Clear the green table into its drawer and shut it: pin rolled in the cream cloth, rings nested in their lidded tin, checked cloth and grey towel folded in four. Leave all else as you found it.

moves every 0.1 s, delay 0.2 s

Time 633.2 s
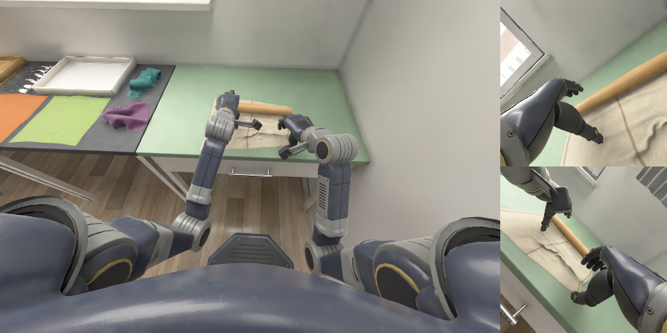C560 R532615346490594533473466590060t515509624i521584625m504584625r488584622l473587609e552630252 L487617379502586550495550414096t519511624i521394624m504394625r487392622l471395602e458627269 E503560

R501510496t500499500i500501500m500501500r500501500l500502500 L520493516489502500500t499498500i500504501
R502514495t500493500i500507500m500507500r500508500l500505499 L528490522486503501500t500494501i500505501m500505500r500505500l500503502
R502515495t500499500i500501500m500501500r500501500l500501500 L530490523485504502500t500494500i500505500m500507500r500505500l500503502
R502515494t500491500i500509500m500509500r500509500l500507497 L529490522485504501500t500494500i500505500m500510500r500505500l500504502
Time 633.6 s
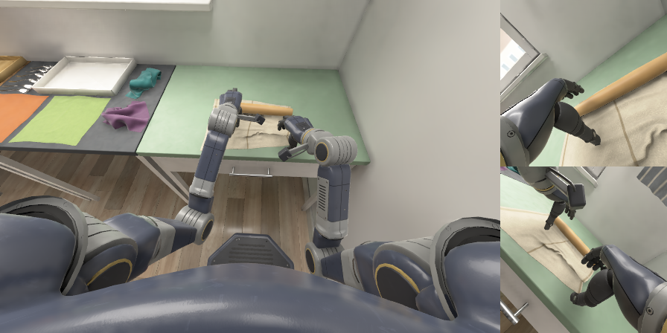C560 R532617346490594533473466590065t515507624i521587625m504587625r487587622l472590609e552631250 L491616382503590544494544410096t515508624i521399625m504395625r487397622l472397603e461625276 E503560

R501515493t500497500i500502500m500502500r500501500l500502499 L528490521486503501500t500495500i500504500m500505500r500505500
R501515494t500491500i500509500m500509500r500509500l500508496 L522495518488503501500t500495500i500504500m500505500r500505500l500502501
R501514495t500495500i500505500m500502500r500502500l500503499 L516501513492502500500t500495501i500501500m500501500r500506500l500505502
R501514495t500491499i499508500m500510500r500509500l499510496 L509508508496501500500t500487501i500506501m500504500l500505502
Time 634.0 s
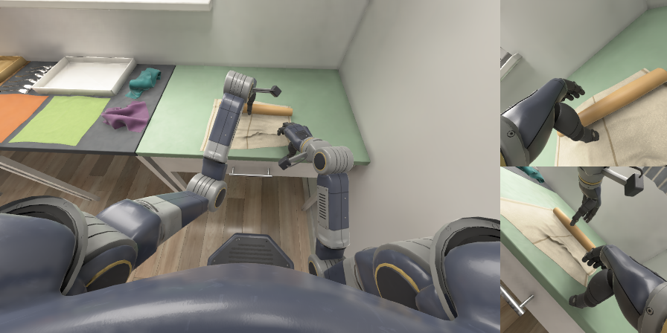C560 R533625343490594533473466590079t515500624i521593626m504593625r487594622l473593608e553631240 L505613392502598520487520403081t515501624i521406626m504404625r487404622l472402606e472607298 E503560

R501514494t500492499i500507499m500509500r500508500l499509495 L504512505t500498500i500502500m500504500l500501500
R501510495r500508500 L501510502t500491500i500505500m500503500l500502501
Ri500503499 Lt500505499i500497499
Li500499499
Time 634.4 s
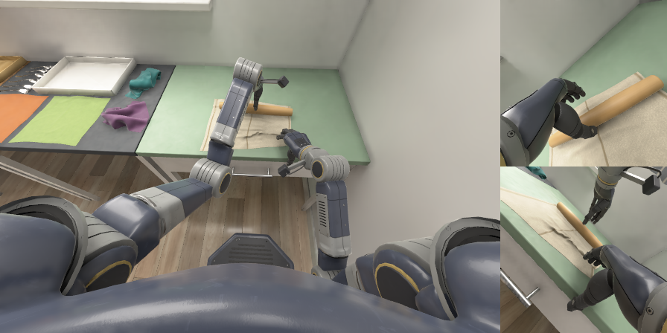C560 R533630341490594533473466590096t515491624i521603625m504603626r487603622l472600605e554631235 L508616396502599513485514402068t515492625i521410626m504408625r487409622l472406607e474604300 E503560

Li500499500
hold
hold
hold
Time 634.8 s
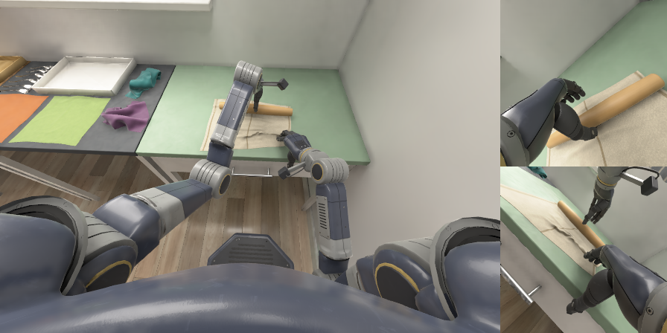C560 R534631341490594533473466590096t515488623i521605625m504606626r487606622l473601604e554631234 L508617396502599514486514402072t515497624i521410626m504409625r487409622l472408608e473605300 E503560

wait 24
R500501499 L499504499
R500502499499501500500 L499508499m500501500r500501500
R500502499 L499511500
R500502499500500500500 L499511500t500499500i500499500m499500500
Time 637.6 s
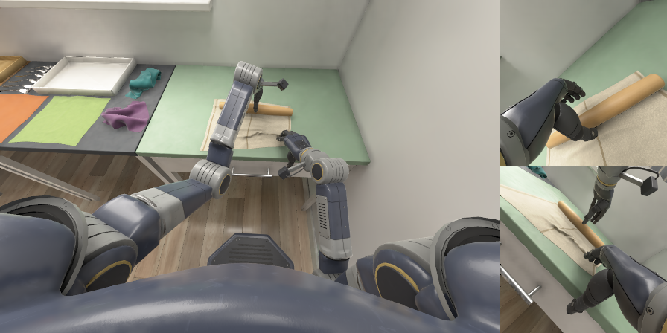C560 R534632341490594533473466590096t515488623i521605625m504606626r487606622l473602604e554631234 L508618396502599514485514402072t515497624i521410626m504409625r487409622l472408608e473605299 E503560

R500503499 L499511499i500501500m500501500
R500502499 L499510499
R500502498 L500510499
R501502498 L500509499
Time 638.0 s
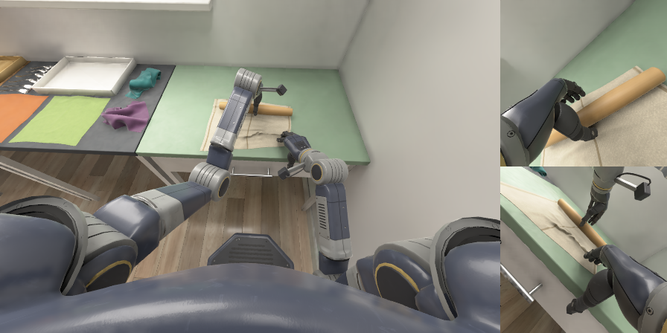C560 R534633341490594532473466590096t515488623i521605625m504606626r487606622l473602603e554630233 L508624396502599514486514402071t515496624i521410626m504410625r487410622l472408608e472607298 E503560

L500506499
hold
L499499499
hold
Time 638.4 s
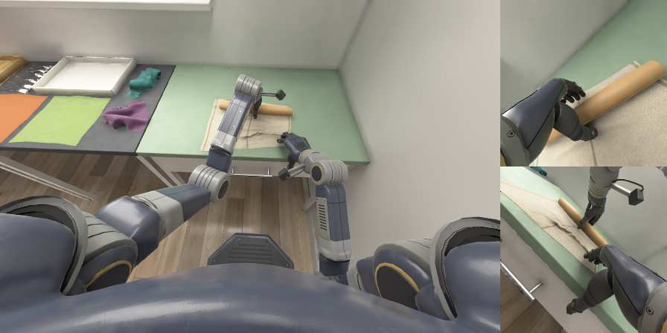C560 R534634340490594532473466590096t515488623i521605625m504606626r487606622l472602603e554630233 L508627396502599514485514402070t515496624i521411626m504410625r487410622l472408608e472608297 E503560

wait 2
Lt500494500i500507500m500508500r500509500l500507501
Li500510500m500510500r500511500
Li500504500m500505500r500505500l500506500
Lt500495500i500504500m500504500r500503500l500504500
Lt500495500
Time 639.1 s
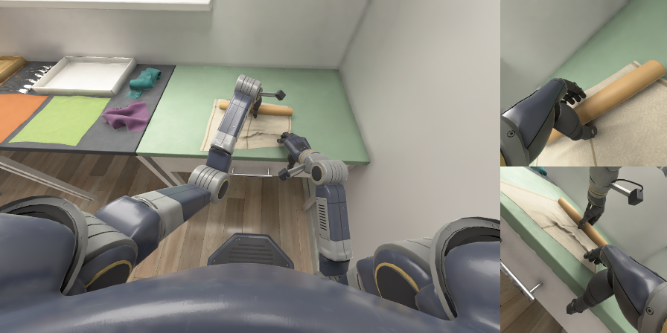C560 R534634340490594532473466590096t515488623i521605625m504606626r487606622l472603603e554630233 L508627396502599514486514402058t515491624i521418626m504418625r487418622l472415609e472608297 E503560

Lt500495500i500503500m500502500
Lt500498500
hold
Lt500496500i500505500m500505500r500505500l500505500
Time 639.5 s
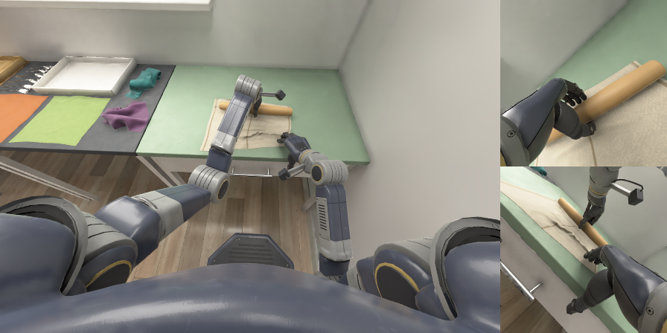C560 R534634340490594532473466590096t515488623i521605625m504606626r487606622l472603603e554630233 L508627396502599514486514402051t515486624i521420626m504420625r487419622l472418609e472608297 E503560

hold
Lt500496500i500506500m500505500r500505500l500505500
Lt500496500i500507500m500505500r500505500l500505500
Li500506500m500505500r500505500l500505500
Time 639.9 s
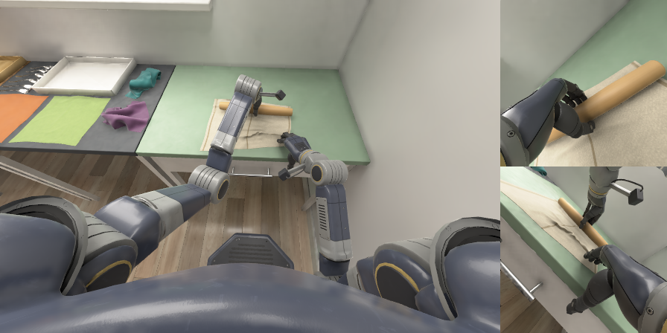C560 R534634340490594532473466590096t515488623i521605625m504606626r487606622l472603603e554630233 L508627396502599514486514402043t515483624i521425626m504425625r487424622l472422609e472608297 E503560

Lt500501500i500501499m500505500r500505500l500505500
Lt500495499i500504499m500501499r500506500l500506500
Lt501485498i500507498m500501499r500501500
Lt502477495i500511498m500503499r500502499
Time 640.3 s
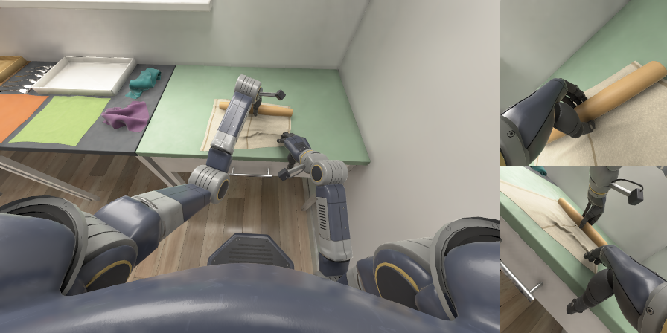C560 R534634340490594532473466590096t515488623i521605625m504606626r487606622l472603603e554630233 L508627396502599514485514402039t515483624i521429625m504429626r487429622l472429609e472608297 E503560

Lt502477495i500511498m500504499r500503499
Lt501477494i499513497m500506498l501501500
Lt501478495i499514497r501503499
hold
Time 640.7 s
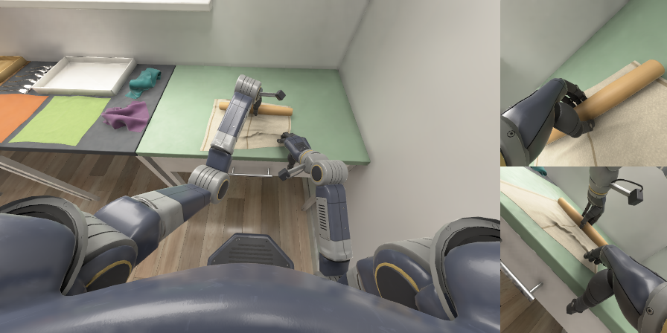C560 R534634340490594532473466590096t515488623i521605625m504606626r487606622l472603603e554630233 L508627396502599514485514402037t516480624i521429626m504428625r487429622l472432609e472608297 E503560

Ll500501500
hold
hold
hold
L500500499
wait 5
R499501500
hold
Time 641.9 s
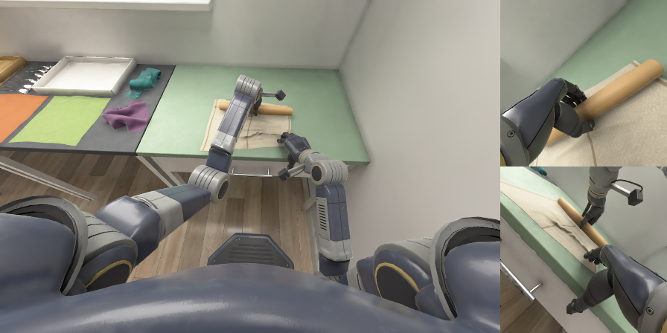C560 R534634340490594532473466590096t515488623i521605625m504606626r487606622l472603603e554630233 L508627396502599514485514402036t516480624i521429626m504429625r488429621l473433609e472608297 E503560

R500502499
R500502499
hold
hold
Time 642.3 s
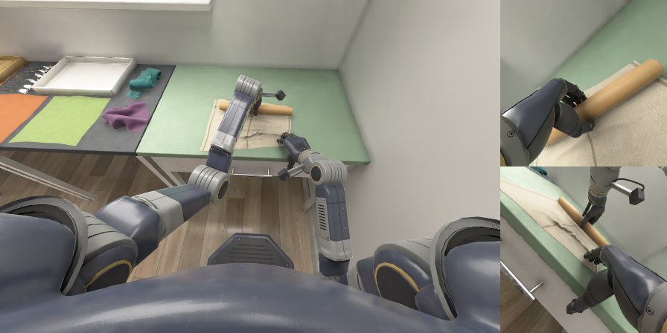C560 R534635341490594532473466590096t515488623i521605625m504606626r487606622l472603603e554630232 L508627396502599514485514402036t516480624i521429626m504429625r488429621l473433609e472608297 E503560

hold
R500500498502499500500t500501501i500501500m500499500r500499500l500501500
R500500496504499501500t500502501i500499500m500498500r500498500l499500500
R500500495504500501500
R500500495503500501500t500503501i500498501m500498500r500498500l500499501
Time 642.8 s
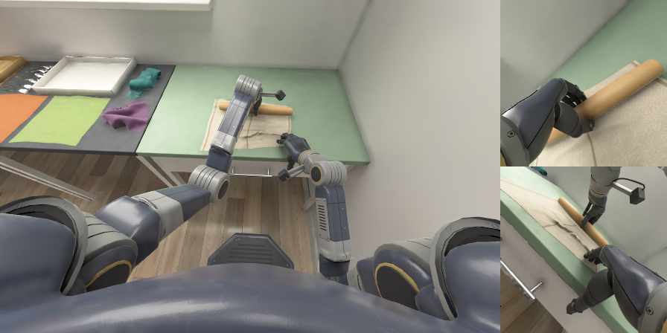C560 R534635340490594534473465589096t515488623i521605624m504605625r487606622l472603603e554630230 L508627396502599514486514402036t516480624i521429626m504429625r488429621l473433609e472608297 E503560

R499500496503500501500
R499501496504500501500t500502501i500498501m500498500r500498500
R499501496504500501500t500504501i500496501l500499501
R500501495503500501500t500502500i500497500m500497500r500498500l500499501
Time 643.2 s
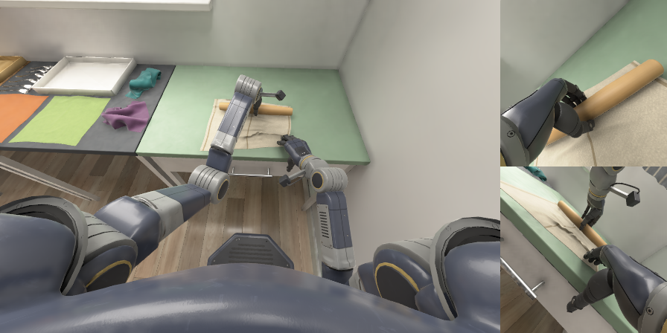C560 R534635339488591539473460588096t515491624i521603625m504603625r487603622l472602604e555629225 L508627396502599514486514402036t516480624i521429626m504429625r488429621l473433609e472608297 E503560

R500500495503500501500t500505501i500499500m500499500r500495500l500497502
R500500496503500501500t500501500i500500499m500498500r500498500l500498501 Lt500478495m500505499r499502500l501501500
R500501496504500501500t500503501i500498500r500495500l500497502
R500501495504500501500t500499500i500498500m500497500r500499500l501500500
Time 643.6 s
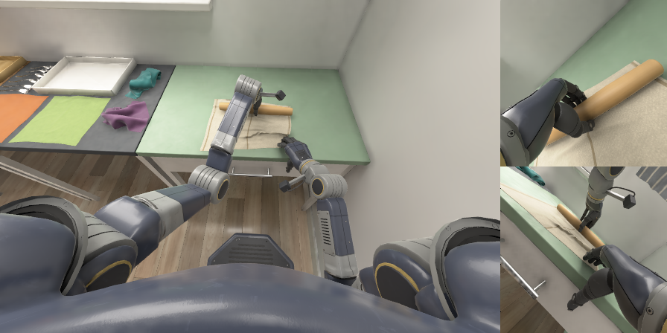C560 R534636337487590543474455586091t515494624i521600626m504601625r487601622l472600605e555628221 L508627396502599514486514402036t516480624i521429626m504429625r488429621l473433609e472608297 E503560

R499501495503500501500t500501500m500499500r500496500l500497501
R499500496503500501500t500506501i500496501m500498500l500498501
R499501496503500501500t500500499i501500500m501500500r500500499l500501500
R500501496504500501500t500502500i500497500m500498500r500501500l500501500
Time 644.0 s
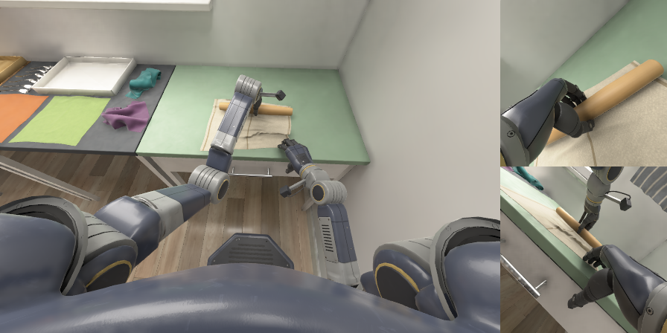C560 R534636336486587548475450583087t515496625i521598626m504599625r488596622l472596606e556626216 L508627396502599514486514402036t515480624i521429626m504428625r487429622l473433609e472608297 E503560

R499501495504500501500t500497499i500499500m500497500r500501500
R499501495503500501500t500501500i499500500m500499500r500499500l500499500
R499501496503500501500t500507501i500497501m500498500
R500500496504500501500t500499500i500501500m500499500
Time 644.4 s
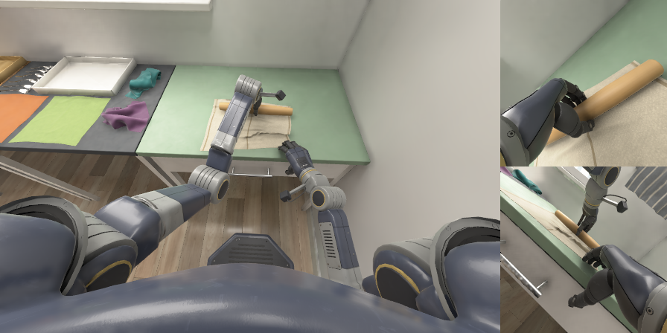C560 R534636334484584552476445580083t515498625i521595626m504596625r487596622l472597606e557624212 L508627396502599514485514402036t515480624i521429626m504428625r487429622l473433609e472608297 E503560

R500500497t500505501i500497500m500497500 Lr501503499l499501500
Rt501511500i500494500m500496500
Rt501517501i500492501m500495500
Rt500494498i500502499m500501500
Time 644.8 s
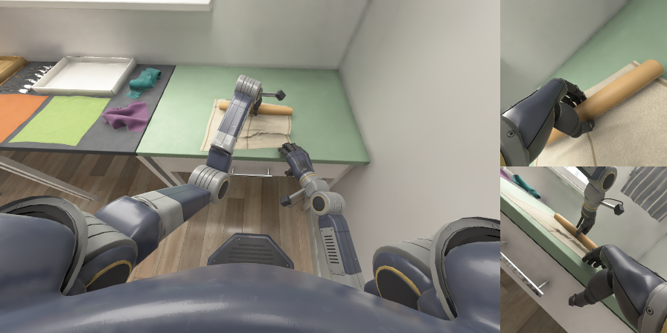C560 R534637334483582556476442578080t515500626i521594626m504595625r488595622l472596606e558623209 L508627396502599514485514402036t515480624i521429626m504428625r487429622l473433609e472608297 E503560

R499499499499500500500t499485498i500509499m500506500r500504500l500501500
R499497500496499499500i500510498
R500494500494500498500i500505499r500503500l500501500
R500493500492500498500t500493500i500505500m500506500r500505500l500505498
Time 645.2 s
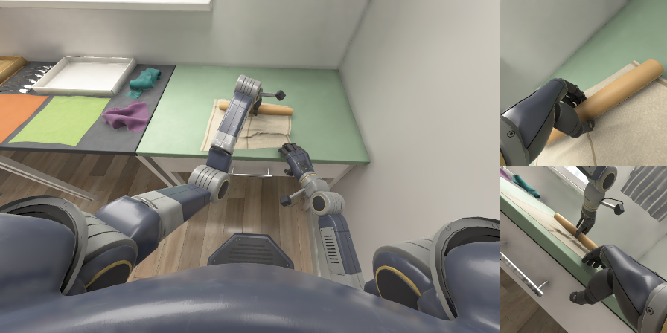C560 R534637333483582555476443578076t515503625i521594626m504594625r488596622l472596606e558623210 L508627396502599514485514402036t515480624i521429626m504429625r488429621l472433609e472608297 E503560

R501493501492500498500t501496500i500502501m500504500r500503500l500504498
R501494504493500498500t501496500i500503500m500505500r500504500l500505497
R500496508494500498500t500497499i500502499m500504500r500504500
R499498510494500498500r500503500l499504498
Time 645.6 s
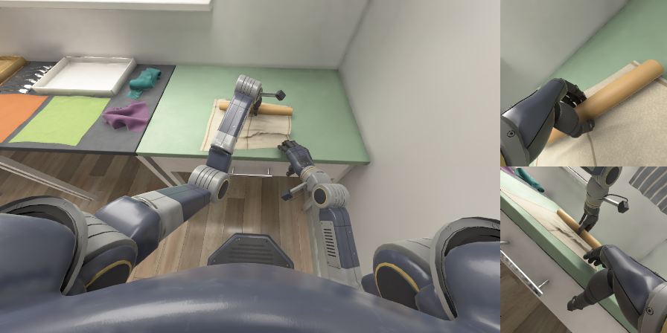C560 R534634334486588545474453585095t515492624i521602625m504601625r487602622l472600605e555627218 L508627396502599514485514402036t515480624i521429626m504429625r488429621l472433609e472608297 E503560

R499498510494500498500t500497499i500503499m500503500r500503500
R499497509494500498500l499504498
R499498508495500498500
R499500505497500499500
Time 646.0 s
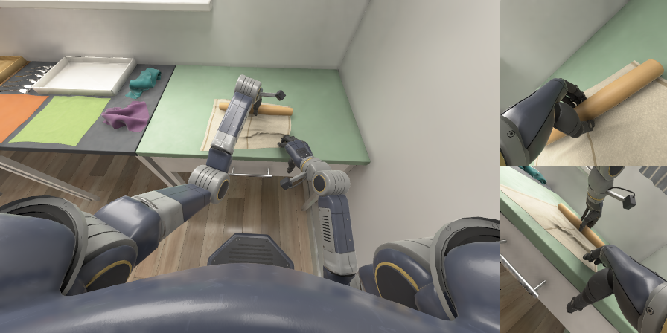C560 R534633338488592536473462588096t515489623i521603625m504606626r487606622l472603603e554630229 L508627396502599514485514402036t515480624i521429626m504429625r488429621l472433609e472608297 E503560

R499502501
R500503499
R500504499
hold
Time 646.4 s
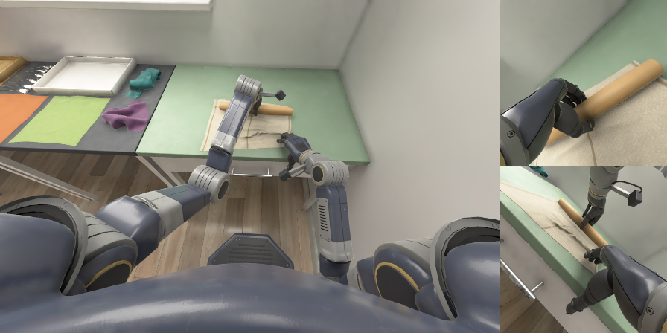C560 R534634340489594532473466590096t515488623i521606624m504606626r487607622l472604602e554630232 L508627396502599514485514402036t515480624i521429626m504429625r488429621l472433609e472608297 E503560

hold
hold
R499500499
R499501499
hold
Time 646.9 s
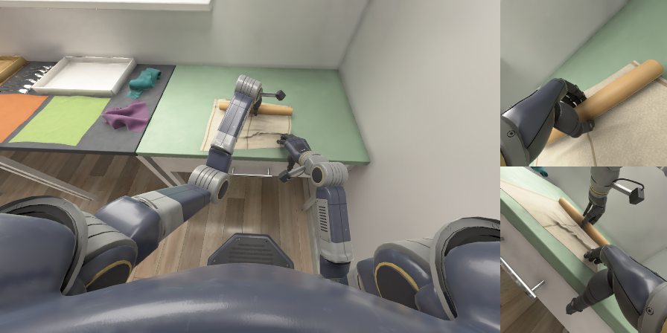C560 R534635340489594533473466590096t515488623i521606624m504606626r487607622l472604602e554630231 L508627396502599514485514402036t515480624i521429626m504429625r488429621l472433609e472608297 E503560

R500502499
hold
hold
Rm500499500
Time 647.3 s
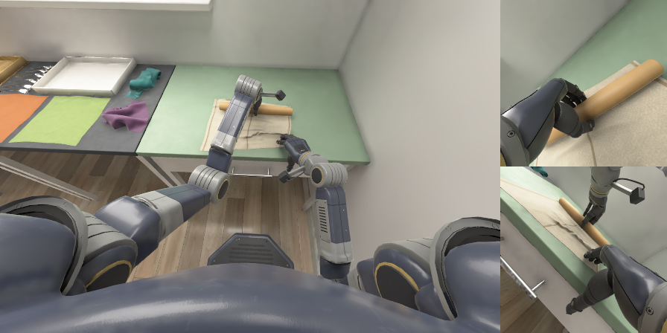C560 R534635340489594533473465590096t515488623i521606624m504607625r487607622l472604602e554630231 L508627396502599514485514402036t515480624i521429626m504429625r488429621l472433609e472608297 E503560

R499502499
Rm500498500
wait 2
R500501498
R500502496m501497501 Lt499478495i500513497m501505499r500502500
R500502494
